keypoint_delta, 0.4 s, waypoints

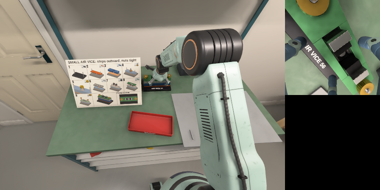R 106 633 620, -2 93 36, 84 -18 51, 98, tips 0 -57 146, 49 28 147, -50 29 147. Base. Head -5 52. Camera 700, 0 79 62, 100 0 0

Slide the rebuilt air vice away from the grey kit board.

R500520500516496510484502491t500513500i499500500m511493500 B500500500
